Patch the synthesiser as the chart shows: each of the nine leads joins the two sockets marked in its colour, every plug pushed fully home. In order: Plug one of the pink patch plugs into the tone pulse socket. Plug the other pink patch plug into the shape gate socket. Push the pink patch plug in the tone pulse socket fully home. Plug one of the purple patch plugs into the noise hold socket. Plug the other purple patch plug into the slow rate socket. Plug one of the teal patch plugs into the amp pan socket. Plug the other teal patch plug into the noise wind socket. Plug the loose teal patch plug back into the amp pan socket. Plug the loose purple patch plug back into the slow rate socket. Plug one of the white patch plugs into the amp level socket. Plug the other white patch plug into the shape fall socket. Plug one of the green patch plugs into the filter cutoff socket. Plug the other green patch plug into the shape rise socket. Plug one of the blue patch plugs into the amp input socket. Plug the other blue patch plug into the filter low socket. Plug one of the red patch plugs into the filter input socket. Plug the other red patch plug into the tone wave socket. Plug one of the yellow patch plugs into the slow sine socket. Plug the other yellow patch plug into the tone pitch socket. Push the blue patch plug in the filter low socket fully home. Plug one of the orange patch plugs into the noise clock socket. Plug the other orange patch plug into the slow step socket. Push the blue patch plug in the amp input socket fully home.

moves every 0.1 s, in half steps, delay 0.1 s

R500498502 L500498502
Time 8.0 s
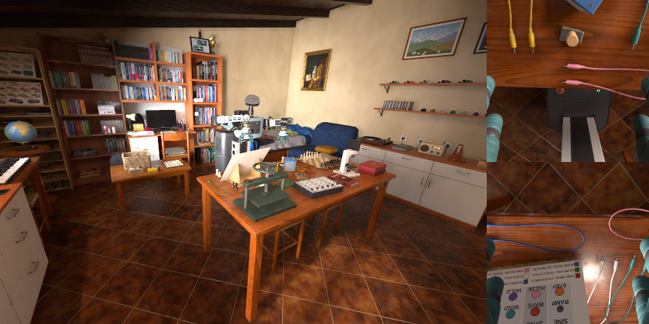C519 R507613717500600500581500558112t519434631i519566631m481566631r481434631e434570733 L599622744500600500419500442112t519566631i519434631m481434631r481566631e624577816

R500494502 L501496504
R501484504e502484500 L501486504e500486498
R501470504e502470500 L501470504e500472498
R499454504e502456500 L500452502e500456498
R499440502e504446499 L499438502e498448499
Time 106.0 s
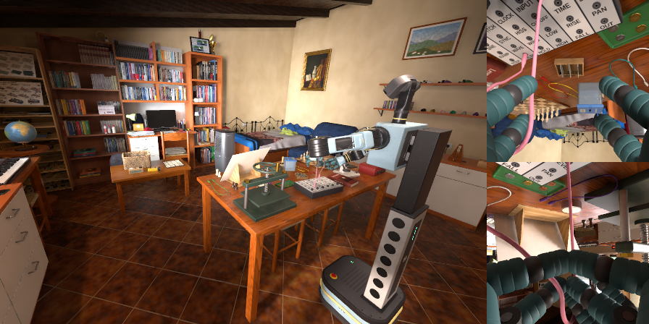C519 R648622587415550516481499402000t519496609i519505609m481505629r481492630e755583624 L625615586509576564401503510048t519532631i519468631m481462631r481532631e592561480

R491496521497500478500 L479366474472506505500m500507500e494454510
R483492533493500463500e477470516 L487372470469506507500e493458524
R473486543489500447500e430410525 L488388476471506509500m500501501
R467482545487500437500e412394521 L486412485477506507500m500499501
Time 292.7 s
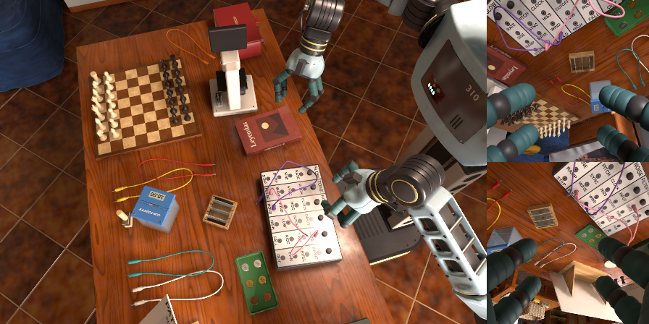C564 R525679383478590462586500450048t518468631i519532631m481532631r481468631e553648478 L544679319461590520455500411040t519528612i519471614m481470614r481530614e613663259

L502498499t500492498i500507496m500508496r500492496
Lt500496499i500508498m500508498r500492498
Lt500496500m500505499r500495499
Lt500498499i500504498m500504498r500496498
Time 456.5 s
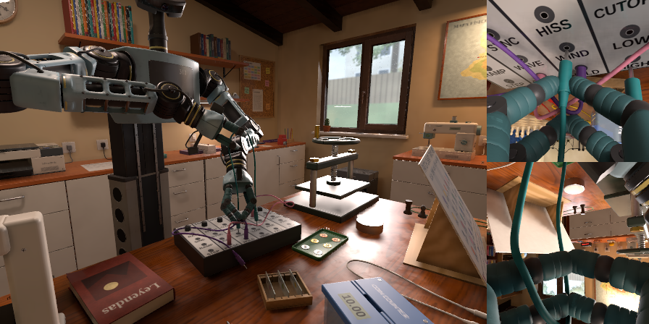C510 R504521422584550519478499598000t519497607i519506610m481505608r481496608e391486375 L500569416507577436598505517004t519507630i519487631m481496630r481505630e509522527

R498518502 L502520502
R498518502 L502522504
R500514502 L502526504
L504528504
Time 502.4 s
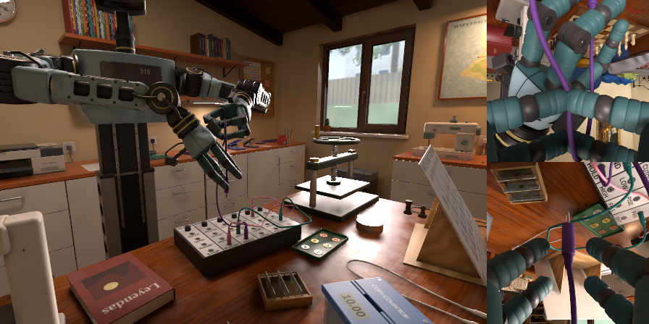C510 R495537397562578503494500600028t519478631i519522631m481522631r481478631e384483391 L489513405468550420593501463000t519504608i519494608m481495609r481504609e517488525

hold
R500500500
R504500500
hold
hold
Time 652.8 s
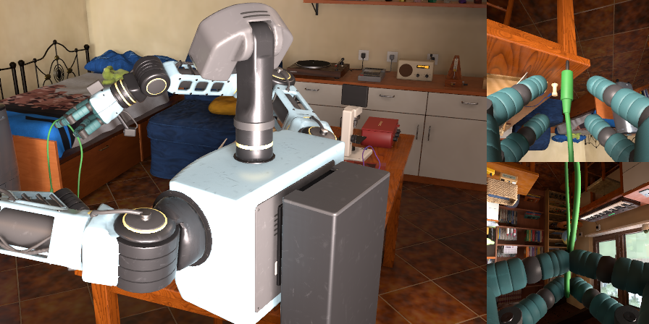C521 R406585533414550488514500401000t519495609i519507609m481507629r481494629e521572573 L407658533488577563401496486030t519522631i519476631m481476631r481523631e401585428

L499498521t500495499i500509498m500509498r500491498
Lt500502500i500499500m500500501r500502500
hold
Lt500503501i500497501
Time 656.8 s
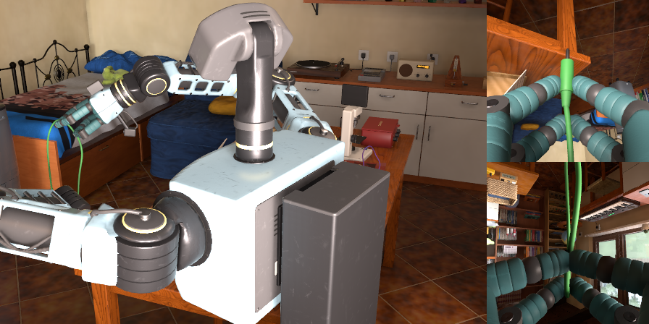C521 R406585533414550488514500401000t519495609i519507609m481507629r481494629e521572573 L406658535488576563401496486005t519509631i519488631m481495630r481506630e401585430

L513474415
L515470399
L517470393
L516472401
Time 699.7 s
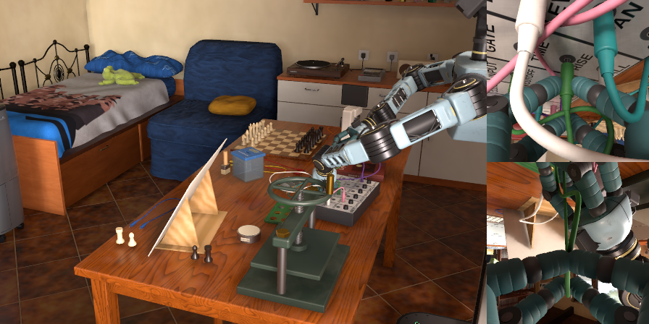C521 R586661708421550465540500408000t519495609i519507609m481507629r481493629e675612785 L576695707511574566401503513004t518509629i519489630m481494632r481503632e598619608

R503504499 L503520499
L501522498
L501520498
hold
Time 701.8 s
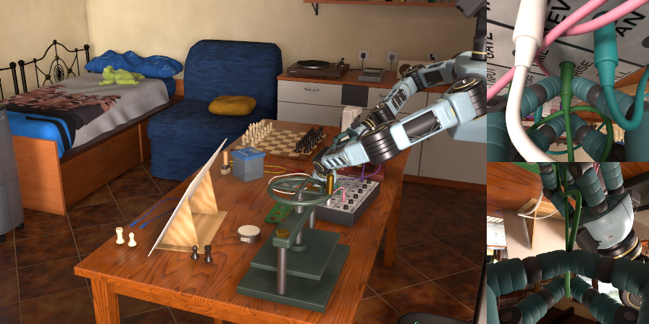C521 R586662708421550465540500408000t519495609i519507609m481507629r481493629e675613785 L576696707511575566401503513004t518509629i519489630m481494632r481503632e598620608

hold
R500502511 L501498498i500538473m500540467
R498506523 L503500499t500485492i500527484m500528480r500473479
R496508535 L502500501t500506500i500501497m500499496r500503496
R495510537 L502502501t500521502i500482501m500477499r500526499
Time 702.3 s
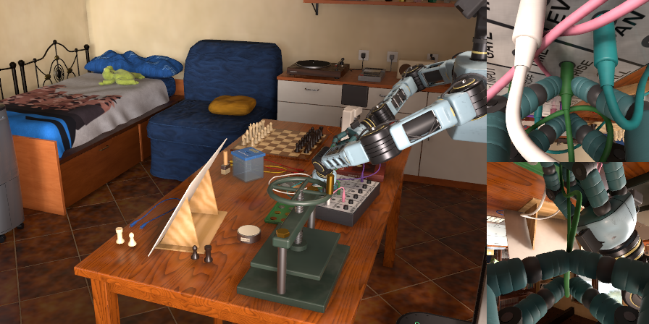C521 R585662710421550465540500408000t519495609i519507609m481507629r481493629e676613785 L576696707511574566401503513004t518509629i519489630m481494632r481503632e598620608

R494510538 Lt500523502i500478501m500474500r500528500
R492510538 Lt500522501i500478501m500475501r500529500
R493508536 L501494496t500511500i500488500m500482500r500522499
R495506530 L498480495t500508500i500493500m500487500r500517499
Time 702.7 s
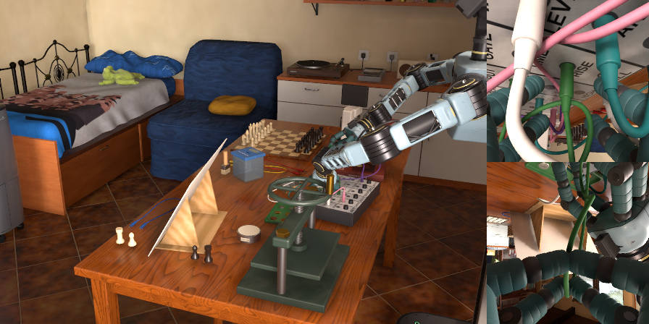C521 R584664716421550465540500408000t519495609i519507609m481507629r481493629e678611787 L576696707511574566401503514042t518529631i519471631m481473631r481526631e599621608

R497504520 L497458492t500506500r500514499e489470485
R498504512 L499436487t500501500r500509499
L501418479t500497500i500501500m500498500r500504500
L500406472t500496500i500503500m500503500r500493501
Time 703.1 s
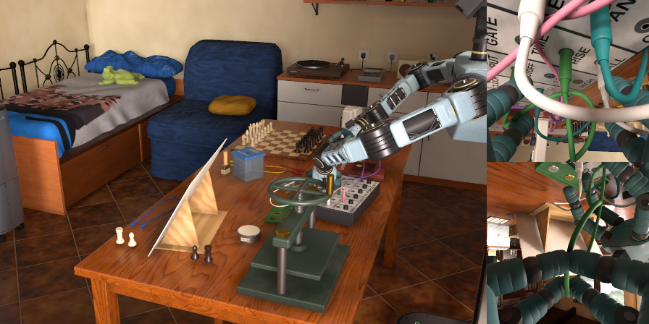C521 R583665720421550465540500408000t519495609i519507609m481507629r481493629e680611788 L575691706511574566401503513056t519537631i519464631m481462631r481542630e597616606

R503498499501500498500 L495406451t500496500m500506500r500490501
R497500501503500493500 L491410433m500506500r500491501
R484504509510500480500 L493408423
R469510514516500463500 L498400426i500501500
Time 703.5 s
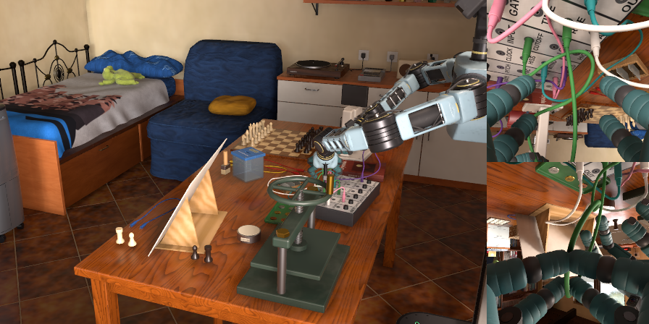C521 R583665721421551465540500408000t519495609i519507609m481507629r481493629e679610788 L574676699510575566401502513049t519532631i519467631m481466631r481535631e596608596

R457514522523500449500e384364456 L507388443
R449516532527500440500e377354430 L514378456499500497500e513468464
R443516538530502438500e385388414 L520376463494490498500e519444456
R440518535530502437500e403454412 L525378462488478498500
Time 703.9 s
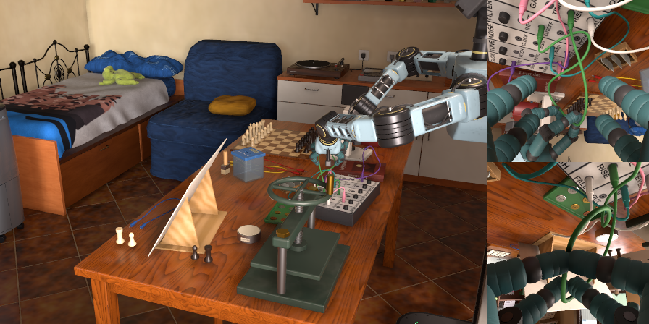C521 R577668724437572471541499409000t519495609i519506609m481507629r481493629e664593783 L574658688510574566401502513048t519532631i519467631m481467631r481533631e600600584

R441522525530502437500 L528386459481462499500
R448528514527500435500 L531390458475448497500
R457530507521500444500 L531394456471440498500
R469524503516500457500 L531398456469438497500
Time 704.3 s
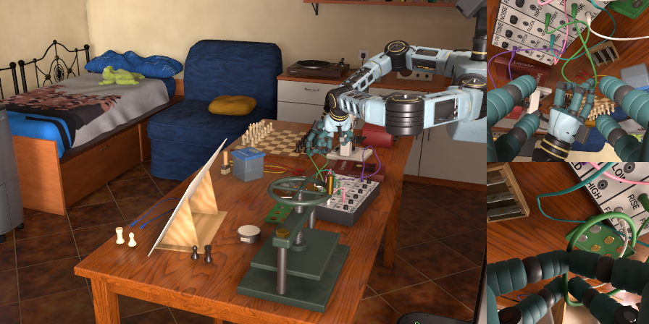C521 R567673730467593487539501408000t519495609i519506609m481507629r481493629e648589767 L578638682499580560400503494048t519532631i519468631m481467631r481532631e604589576

R485516501510500474500 L527412463471446498500
R496508500 L521432472477458500500
L515458484485474499500
hold
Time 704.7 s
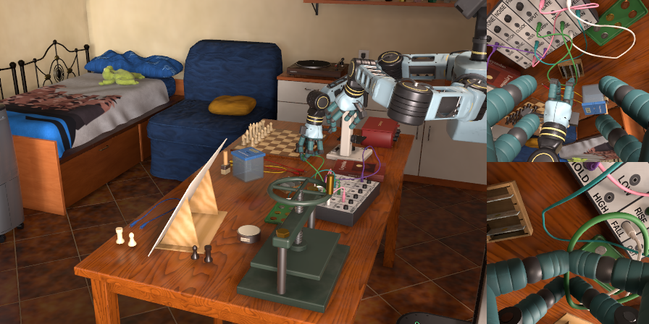C521 R563676731486599494540500408000t519495609i519506609m481507629r481493629e640595754 L582624674483588544408501462048t519532631i519468631m481467631r481532631e605581576

L504492500
L503498499498498499500
hold
hold
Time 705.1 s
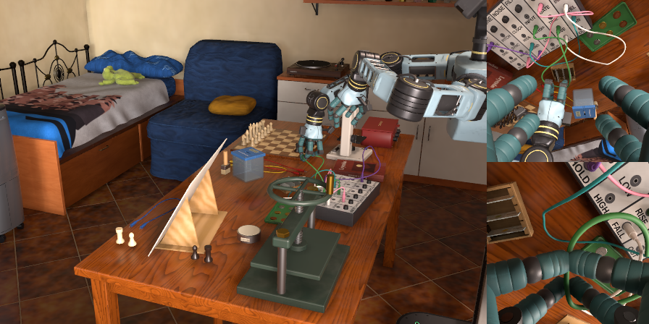C521 R563676731486599494540500408000t519495609i519506609m481507629r481493629e640595753 L582621673481590540410500457048t519532631i519468631m481467631r481532631e605580576

L504498501
hold
R504498501
R507498503 L505498504
L504498506
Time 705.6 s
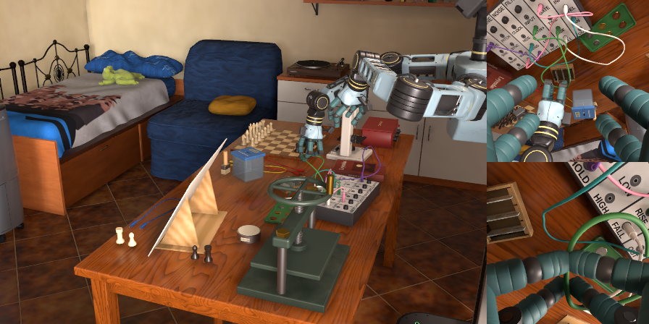C521 R563676731486599494540500408000t519495609i519506609m481507629r481493629e640595753 L582621673481590539410500457048t519532631i519468631m481467631r481532631e605580576

hold
hold
hold
hold
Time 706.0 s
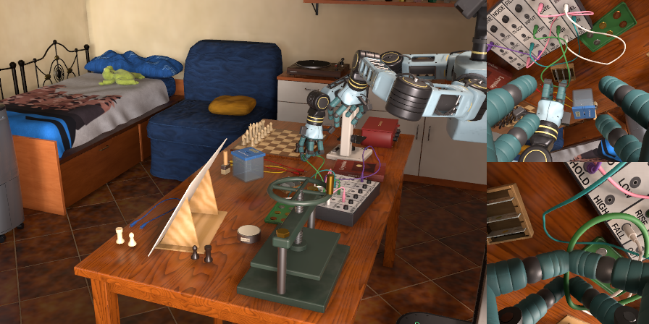C521 R563676731486599494540500408000t519495609i519506609m481507629r481493629e640595754 L583621674481590539410500457048t519532631i519468631m481467631r481532631e605579577

Rt500509494i500482486m500499500r500501500
Rt500498511i500498510m500518506r500481506
Rt500473523i500537525m500545505r500455505
Rt500446521i500558519m500547503r500453503
Rt500446510i500552511m500540498r500460498
Ri500531499m500526495r500474495
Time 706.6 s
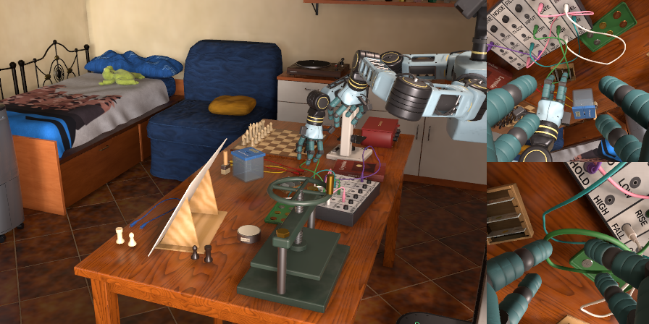C521 R563676731486599494540500408047t519469632i519532632m481540636r481460636e640595754 L583621674481590539410500457048t519532631i519468631m481467631r481532631e605579577

Rt500486497i500515497
hold
hold
hold
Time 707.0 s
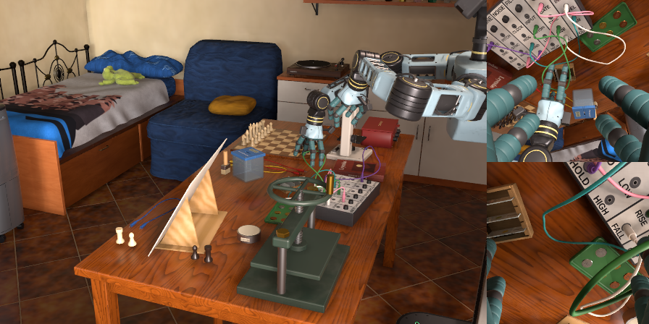C521 R563676731486599494540500408112t519434632i519564632m481565631r481435632e640595754 L583621674481590540410500457048t519532631i519468631m481467631r481532631e605579577

hold
hold
R497496514
R489494528
R487494536
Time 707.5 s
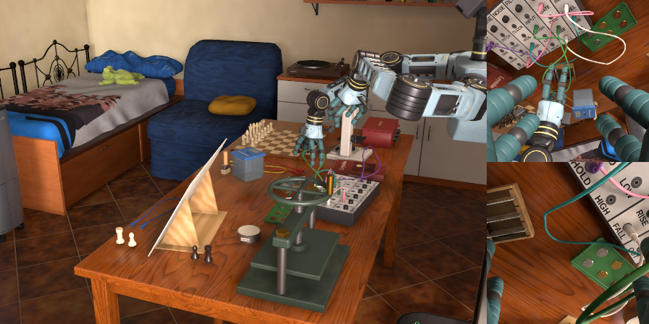C521 R563676732486599494540500408112t519434631i519566631m481566631r481434631e640595754 L583621674481590540410500457048t519532631i519468631m481467631r481532631e605579577

R487496534
R493498523
hold
R500498504
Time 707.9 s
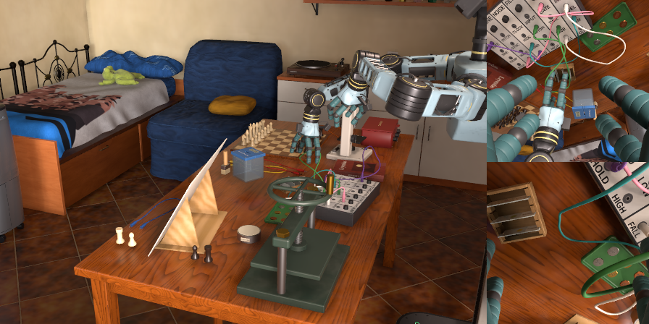C521 R560676737486599494540500408112t519434631i519566631m481566631r481434631e640597753 L583621674481590539410500457048t519532631i519468631m481467631r481532631e605579577

hold
hold
hold
R506498500 L504500500 B501500500
R511498498 L510500497 B503500500
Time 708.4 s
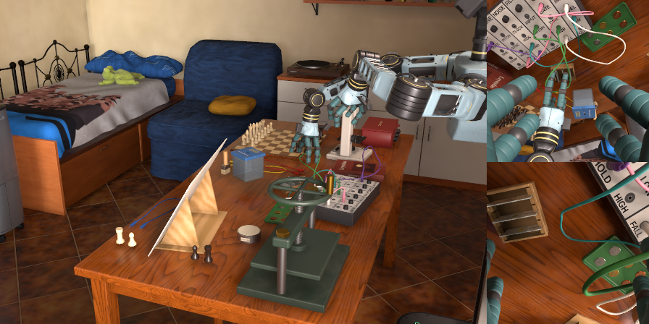C521 R560675737486599494540500408112t519434631i519566631m481566631r481434631e640597753 L583621674481590540410500457048t519532631i519468631m481467631r481532631e605579577

R517498496 L517500496 B506500500
R522498493 L522498493 B510500500
R527500491 L527498491 B512500500
R532500489e509478522 L531500490 B513500500
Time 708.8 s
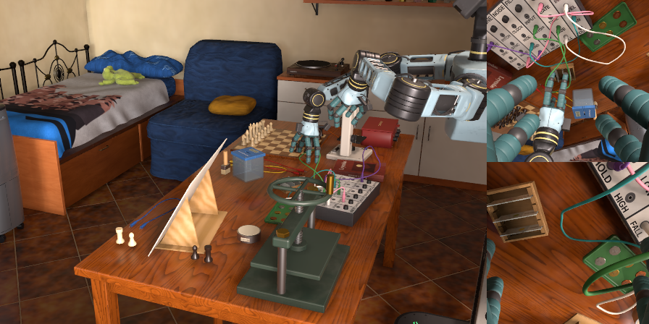C521 R560675737486599494540500408112t519434631i519566631m481566631r481434631e639596756 L583621674481590540410500457048t519532631i519468631m481467631r481532631e603580577

R537500488e510478523 L534500489 B514500500
R537496488 L537498488 B514500500
R533498491 L532498489 B512500500
R527498491 L527500491 B510500500
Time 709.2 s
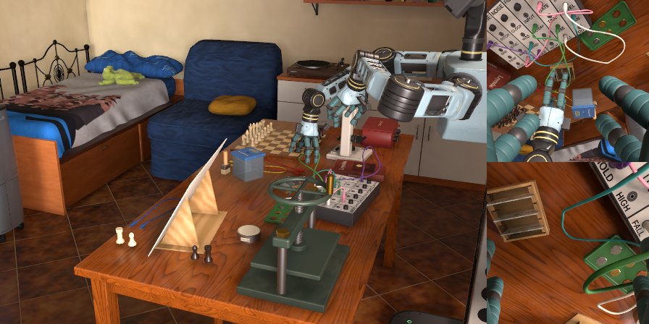C521 R559675738486599494540500408112t519434631i519566631m481566631r481434631e635592763 L582621674481590540410500456048t519532631i519468631m481467631r481532631e599580577

R522498493 L522498493 B507500500
hold
hold
L507498498
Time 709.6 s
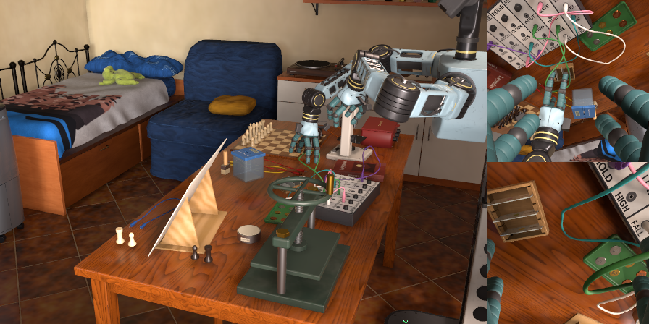C521 R560676737486599494540500408112t519434631i519566631m481566631r481434631e634591766 L582621674481590540410500457048t519532631i519468631m481467631r481532631e598580576

R504498500
hold
hold
hold
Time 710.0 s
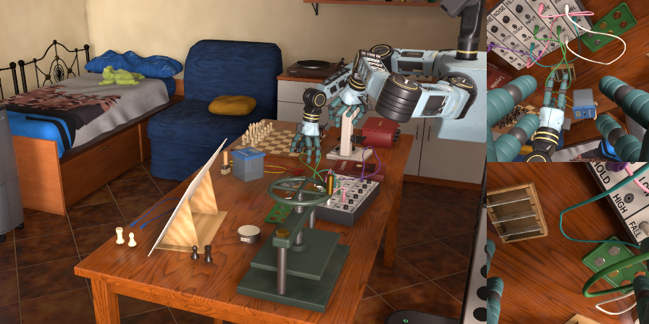C521 R560675737486599494540500408112t519434631i519566631m481566631r481434631e634591766 L583621674481590540410500457048t519532631i519468631m481467631r481532631e598580576

hold
R495496509
R487494518
R483494523
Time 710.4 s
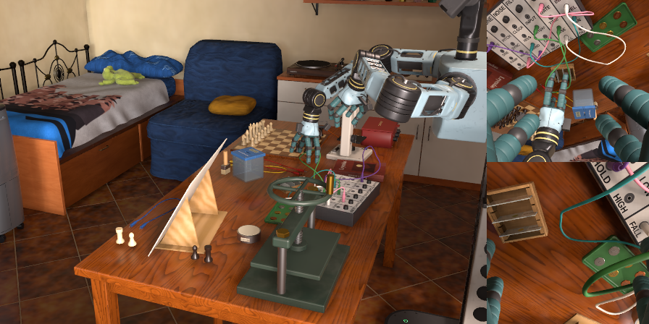C521 R560675737486599494540500408112t519434631i519566631m481566631r481434631e634591766 L583621674481590540410500457048t519532631i519468631m481467631r481532631e598580576

R483494523
R490496515
R496496509
hold
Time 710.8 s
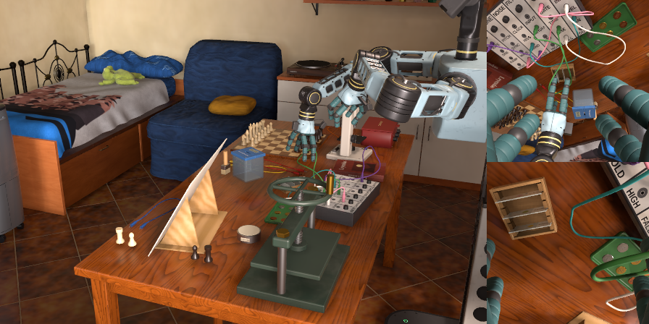C521 R557675741486599494540500408112t519434631i519566631m481566631r481434631e633592765 L583621674481590539410500457048t519532631i519468631m481467631r481532631e598580576

hold
hold
hold
R501480503
R500462506
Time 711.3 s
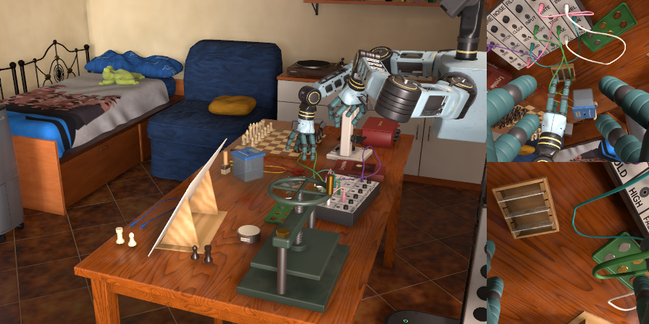C521 R556674741486599494540500408112t519434631i519566631m481566631r481434631e633592765 L583621674481590540410500457048t519532631i519468631m481467631r481532631e598580576

R499450508
R500452506
R500466504
hold
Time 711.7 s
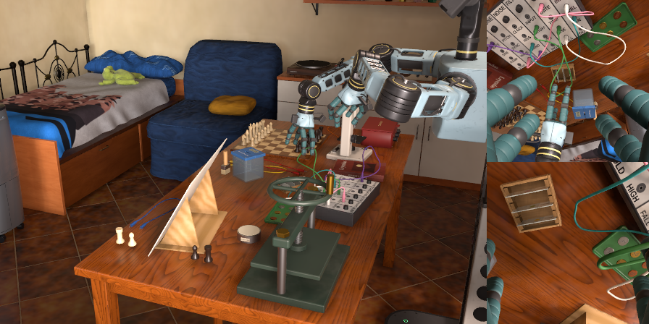C521 R556668742486599494540500408112t519434631i519566631m481566631r481434631e634589766 L583621674481590540410500457048t519532631i519468631m481467631r481532631e598580576

hold
hold
R504498501
hold
R504480501t500512500i500488500m500488500r500512500 L495498502
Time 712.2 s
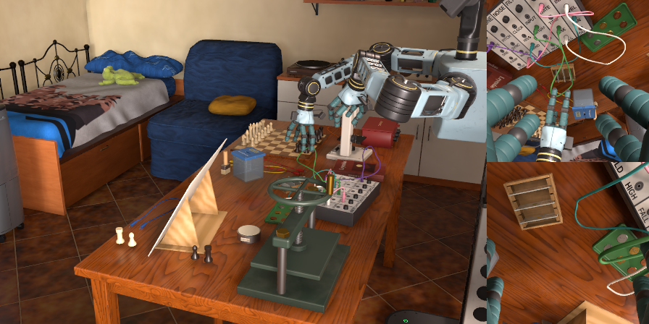C521 R556666743486599494540500408112t519434631i519566631m481566631r481434631e634588766 L583621674481590539410500457048t519532631i519468631m481467631r481532631e598580576

R502446501e504472501 L482500508
R502408501t500510500i500489500m500489500r500511500e506452502 L474500512
R503376499t500510499i500490499m500489499r500510499e510438502 L479500509
R518362498499500502500t500510499i500489499m500489499r500511499e524432515 L489498507
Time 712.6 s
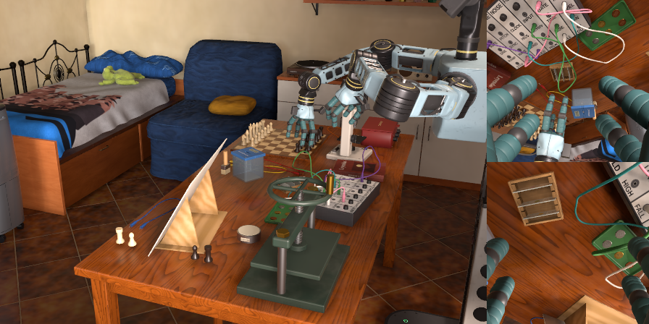C521 R556659743486599494540500408093t519446632i519555631m481555631r481445632e635584767 L580621675481590539410500457048t519532631i519468631m481467631r481532631e597580577

R544362497498500506500t500510495i500489494m500489494r500511495e545430538
R582380497493502512500t500513486i500487487m500487487r500512488e581430569
R622406495490502522500t500516483i500483483m500483483r500517483e618442596
R653426491488502527500t500513485i500486485m500486485r500514484e648458605
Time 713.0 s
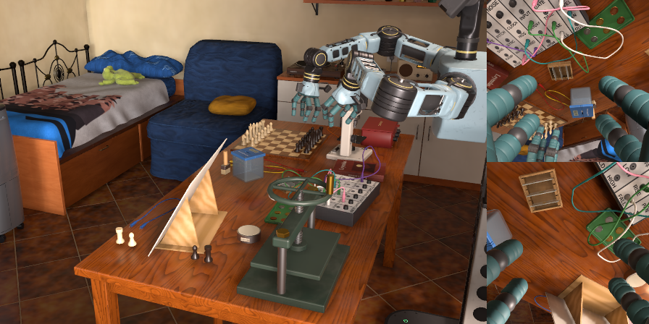C521 R561636742482598493539501408065t519460626i519541626m481541626r481459627e642572773 L578621675481590540410500457048t519532631i519468631m481467631r481532631e596580578

R671438488485502529500t500509490i500490489m500490489r500511488e668480599
R661446486486502527500t500508495i500492493m500492493r500508493e660500580 L502500501
R635458487488502521500t500509497i500492496m500492496r500508496e635518557 L496500500
R592472488491502514500t500503499i500492498m500492498r500508498e594516533 L483500500
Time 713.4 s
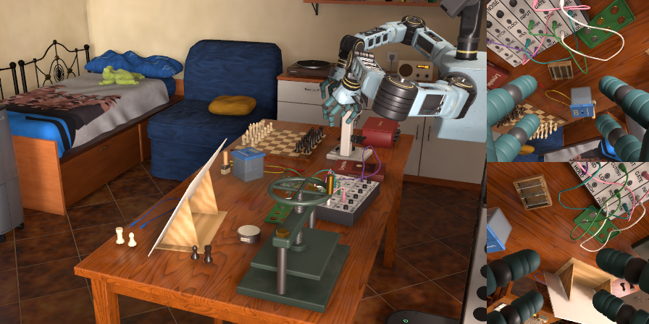C521 R586625741465593487538501407035t519475610i519526611m481526611r481474611e669567790 L579621676481590540410500457048t519532631i519468631m481467631r481532631e596580578

R550486493t500504499e549512516 L467500503
Ri500497498m500497498r500503498 L464500504
Rt500507497i500492495m500492495r500508495
Rt500502499i500496498m500496498r500504498 L489500500
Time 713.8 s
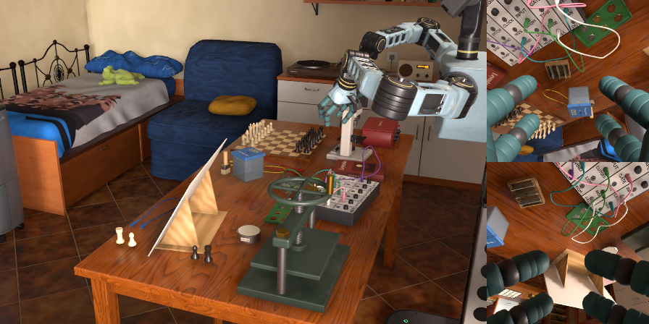C521 R597621740458590484536500407021t519481609i519519609m481518609r481481609e681569794 L574621676481590539410500457048t519532631i519468631m481467631r481532631e596580579

Rt500499501i500501502m500501502r500499502 L501498498
hold
hold
R503500499
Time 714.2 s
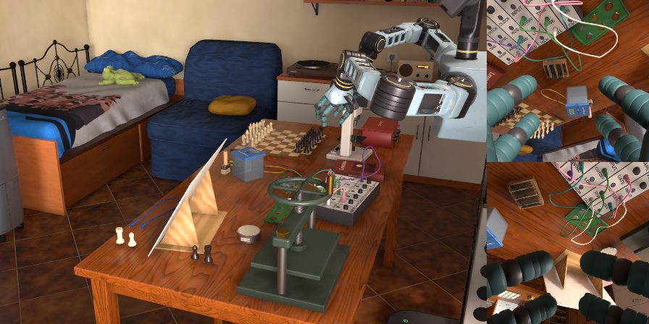C521 R597621739459590484537500407018t519482609i519516608m481516608r481483608e681569794 L573621676481590539410500457048t519532631i519468631m481467631r481532631e595580579

hold
hold
L501500498
hold
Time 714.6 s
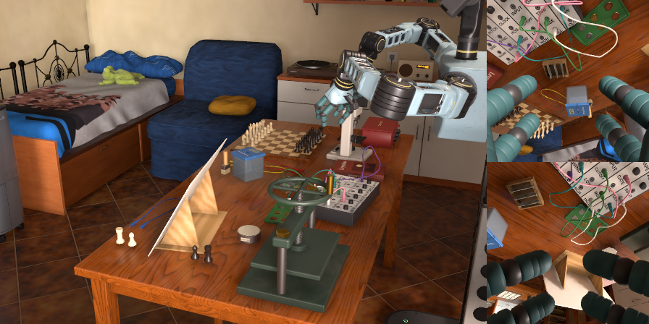C521 R597621739459590484537500407020t519482609i519518609m481518609r481482609e681569794 L573621676481590539410500457048t519532631i519468631m481467631r481532631e595580579

hold
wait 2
Rt500495507i500506507m500506507r500495507
Rt500481518i500520518m500520518r500480518
Rt500465521i500537521m500537521r500463521
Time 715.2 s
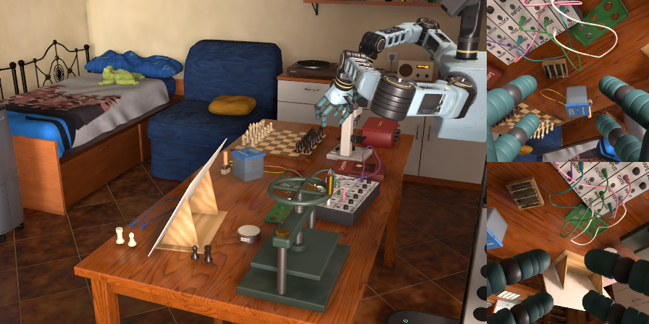C521 R598621739459590484537500407026t519479613i519521613m481521613r481479613e681569794 L573621676481590539410500457048t519532631i519468631m481467631r481532631e595580579

Rt500461514i500538515m500538515r500462515
Rt500474505i500531506m500531506r500469506
Rt500486499i500517500r500483500
Rt500495499
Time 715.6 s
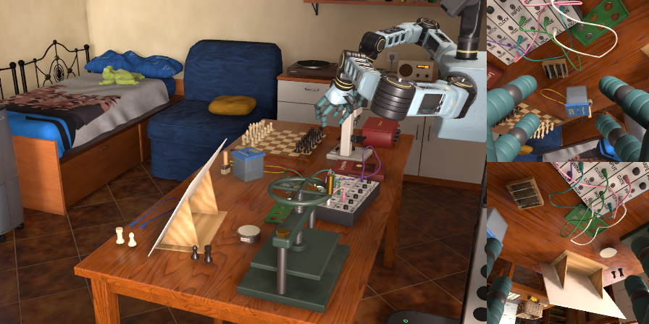C521 R598621739459590484537500407108t519438632i519562632m481562632r481438632e681569794 L573621676481590539410500457048t519532631i519468631m481467631r481532631e595580579

hold
hold
Lt500505501i500495501m500495501r500505501
Lt500516503i500484503m500485503r500516503
Lt500523502i500473502m500474502r500526502
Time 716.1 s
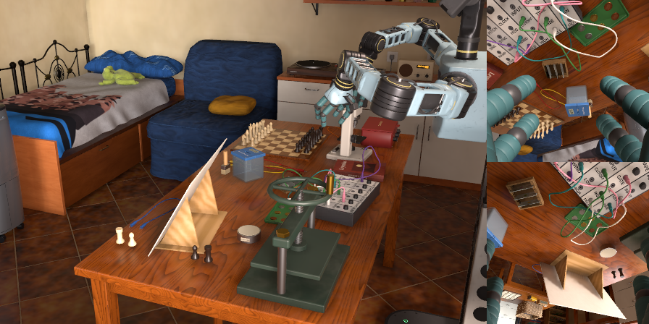C521 R598621739459590484537500407112t519434631i519566631m481566631r481434631e681569794 L573621676481590539410500457053t519535632i519465632m481465632r481535632e595580579

Lt500527499i500472499m500472499r500528499
Lt500519497i500480497m500479497r500520497
hold
Lt500504499
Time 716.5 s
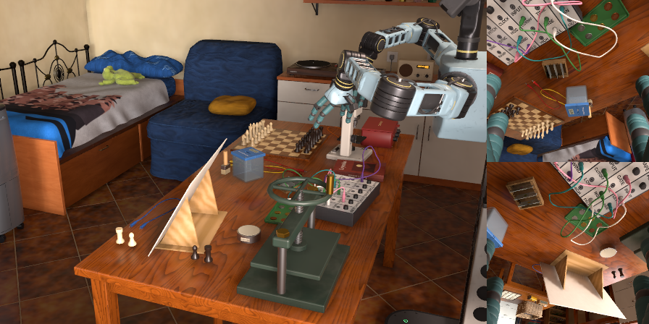C521 R598621739459590484537500407112t519434631i519566631m481566631r481434631e681569794 L573621676481590539410500457111t519564632i519437632m481437632r481563632e595580579

hold
Rt500506500i500494500m500494499r500506500 Lt500494500i500505500m500506500r500494500
Rt500513500i500488500m500488499r500512500 Lt500488500i500512500m500512500r500488500
Rt500512500i500488500r500512500 Lt500488500m500512500r500488500
Rt500512500i500489500m500489500r500511500 Lt500489500i500511500m500511500r500489500
